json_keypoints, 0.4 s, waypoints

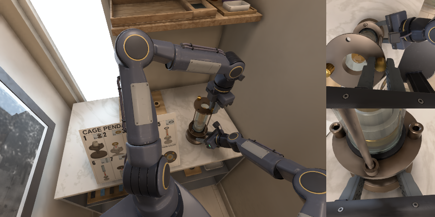R 454 287 768, -8 71 -70, 99 12 0, 50. L 449 280 1026, 1 0 -100, -22 -97 0, 17. Base. Head 54 50. Camera 18 63 1541, 38 52 -77, 81 -59 0
{"right": {"points": [463.5, 202.3, 851.6, 418.9, 283.3, 767.5, 488.5, 291.4, 767.5]}, "left": {"points": [448.0, 280.1, 1145.8, 444.9, 261.7, 1025.9, 453.1, 297.7, 1025.8]}, "base": [0.0, 0.0, 0.000], "head": [0.940, 0.872]}

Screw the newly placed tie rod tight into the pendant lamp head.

{"right": {"points": [462.3, 202.7, 844.7, 417.6, 282.7, 759.7, 487.3, 290.9, 759.7]}, "left": {"points": [448.0, 280.1, 1145.9, 443.6, 256.7, 1026.0, 453.7, 302.5, 1025.8]}, "base": [0.0, 0.1, 0.000], "head": [0.937, 0.872]}
